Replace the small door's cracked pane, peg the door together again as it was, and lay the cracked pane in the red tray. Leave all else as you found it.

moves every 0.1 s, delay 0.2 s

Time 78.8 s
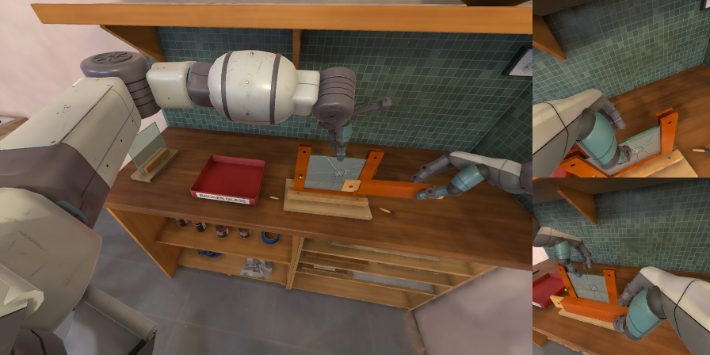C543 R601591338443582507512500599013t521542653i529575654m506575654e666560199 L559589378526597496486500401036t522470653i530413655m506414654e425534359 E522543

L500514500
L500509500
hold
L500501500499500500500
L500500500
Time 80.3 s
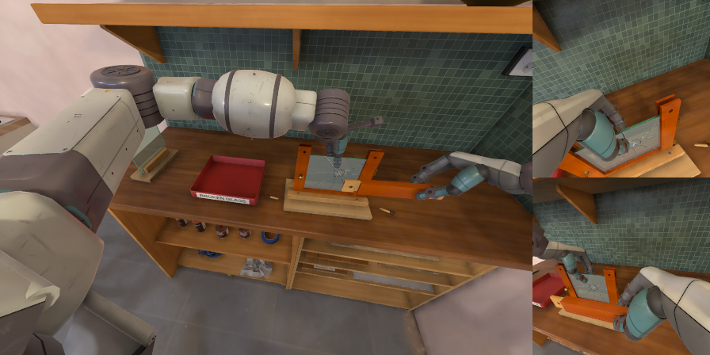C543 R601591338443582507512500599013t521542653i529575654m506575654e666560199 L559598378526597496486499401010t523454653i531423655m505425654e425540359 E522543

Lt501491498i499507498m500506498
Lt500489497i500507498m500507497
Lt500488496i500507498m501507496
Lt500486496i500507498m501508496
Lt499486495i500508497
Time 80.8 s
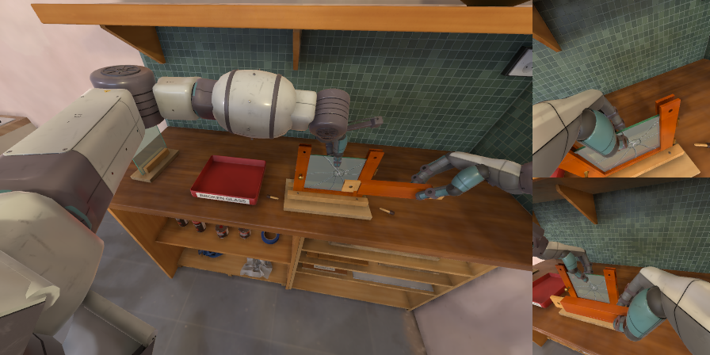C543 R601591338443582507512500599013t521542653i529575654m506575654e666560199 L559598378526597496486499401000t523451653i530431654m506431653e425540359 E522543

L500497500i500508497
L500492500m500508496
L500484500e500489500
L500477500e500485500
L500469500e500483499
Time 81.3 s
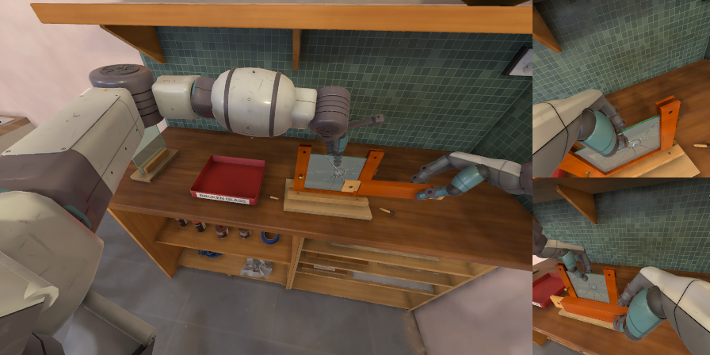C543 R601591338443582507512500599013t521542653i529575654m506575654e666560199 L559596377526596496486499401000t523451653i531431654m506431652e425539359 E522543

L500464500e500482499
L500460500e500480498
R500501500 L499462500e501481498
L500460500e501480498
L500461500e502481498
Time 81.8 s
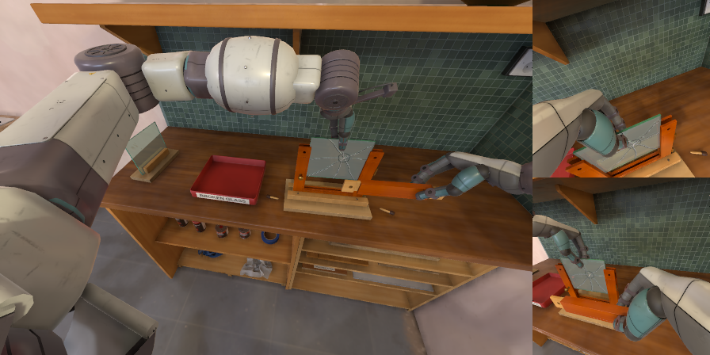C543 R601591338443582507512500599013t521542653i529575654m506575654e666560199 L559579377526596496486499401000t522451653i531431654m506431652e425530359 E522543

L500460500e502481498
L500459500e502480497
L500462500e502481497
L500463499e502482497
L500469500e502485497
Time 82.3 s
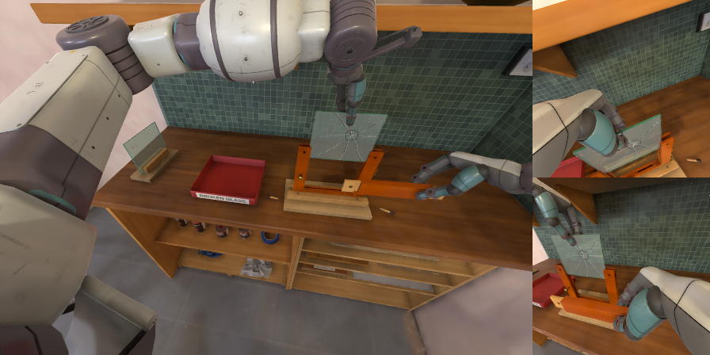C543 R601591338443582507512500599013t521542653i529575654m506575654e666560199 L559558377526596496486499401000t522451653i531431654m506432652e425520357 E522543

L500474500e502488498
L500482500e501491498
L500490500
L500494500
hold
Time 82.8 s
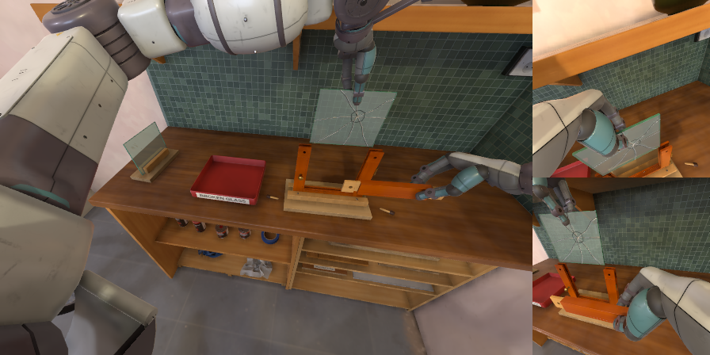C543 R601591338443582507512500599013t521542653i529575654m506575654e666560199 L559545378526597496486499401000t522451653i531431654m506432652e426513356 E522543

hold
hold
hold
hold
L496499501
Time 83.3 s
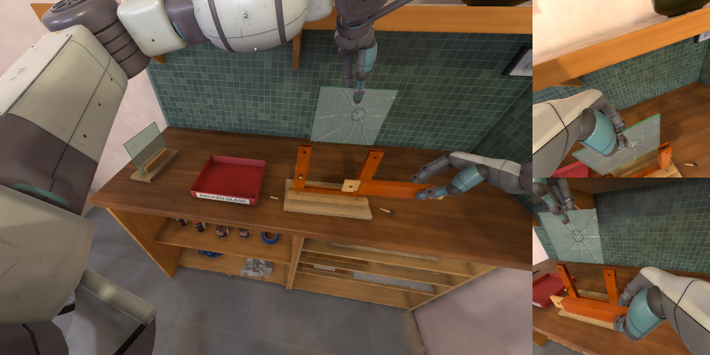C543 R601591338443582507512500599013t521542653i529575654m506575654e666560199 L559544378526597496486499401000t522451653i531431654m506432652e427512356 E522543

L490499504501500500500
L482499508
L474499512501500499500
L465499516502500499500e466506492
L458499518e459505489
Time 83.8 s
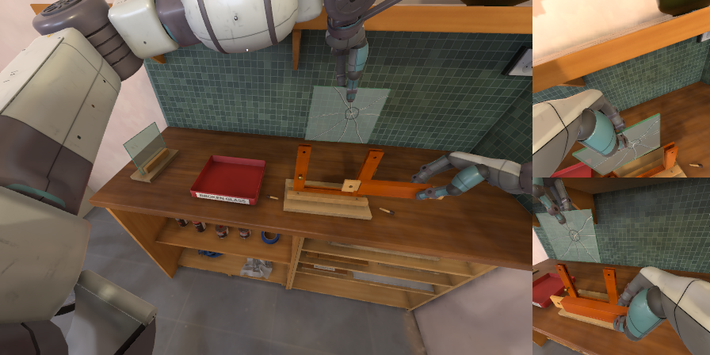C543 R601591338443582507512500599013t521542653i529575654m506575654e666560199 L554544380526597497486500401000t522451653i531431654m506432652e422513355 E522543

L454498520502500500500
L453500520502500500500
L454499521502501500500
L454498521503501500500e460509482
L454499521e461507481
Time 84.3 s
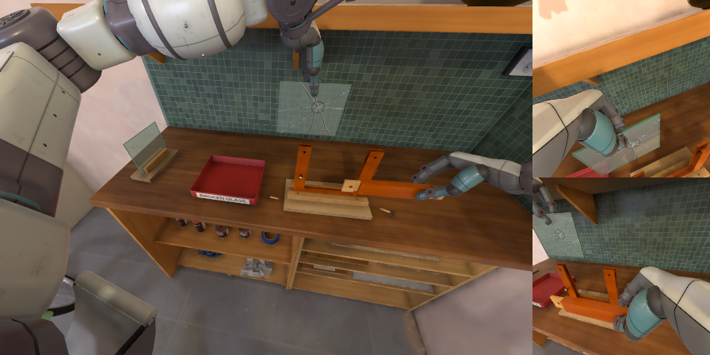C543 R601591338443582507512500599013t521542653i529575654m506575654e666560199 L531544390527596500486504401000t522451653i531431654m506432652e402518350 E522543

L454499521502500500500e462509480
L455502520502500500500e465510480
L456503520503500499500
L459512518503500500500
L462519517502500500500
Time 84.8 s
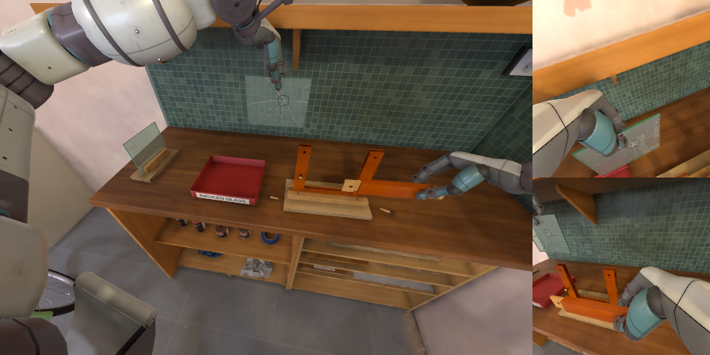C543 R601590338443582507512500599013t521542653i529575654m506575654e666560199 L506544402527596504485509401000t522451653i531431654m506432652e382523339 E522543

L467526515502500500500
L470532514503500500500
Rt504546477i500467484 L471537513503501499500e477515480
L471539512503501499500e479513480
L471540512e482511482
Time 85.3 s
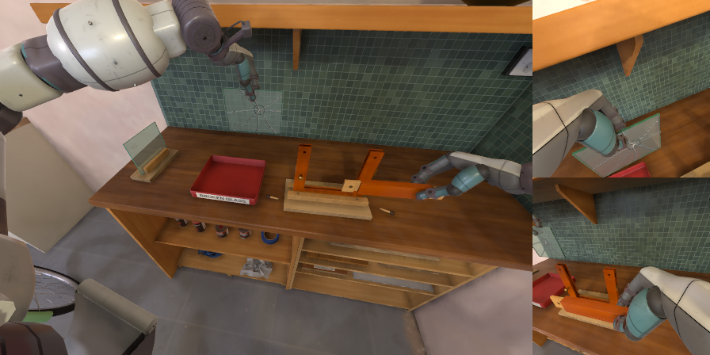C543 R601591338443582507512500599013t521542653i529575654m506575654e666560199 L488558410527596509485513402000t522451653i531431654m506432652e368531329 E522543

L472540512502500500500
L473540512503500500500
L474540511503500499500
L475538510502500499500
L479535509502500500500
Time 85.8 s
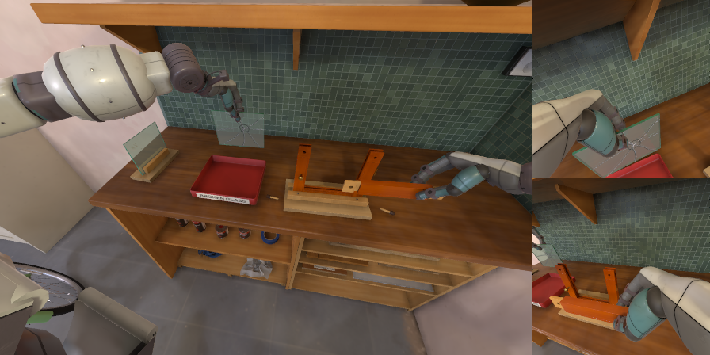C543 R601591338443582507512500599013t521542653i529575654m506575654e666560199 L473580417528595512484517403000t522451653i531431654m506432652e358538319 E522543

L485529507502500500500
L490523504502500500500
L494515502
L498508500
L500503499
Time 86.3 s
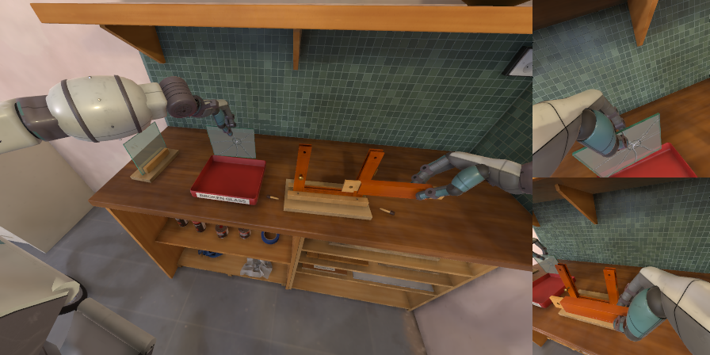C543 R601591338443582507512500599013t521542653i529575654m506575654e666560199 L464596421529595515484521403000t522451653i531431654m506432652e354543314 E522543

hold
L500499500
hold
hold
hold
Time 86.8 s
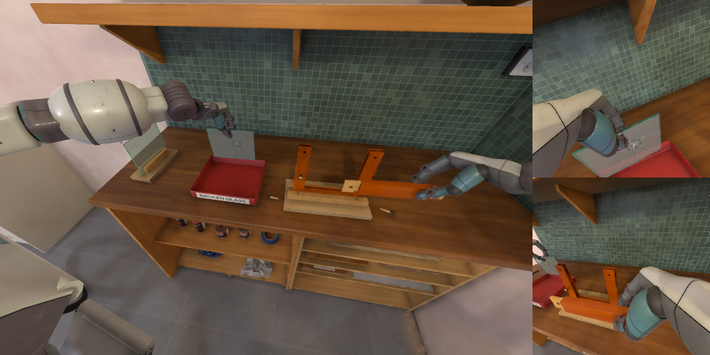C543 R601591338443582507512500599013t521542653i529575654m506575654e666560199 L464598421529595515484521403000t522451653i531431654m506432652e354543314 E522543

L500498500
hold
L500498500
hold
hold
hold
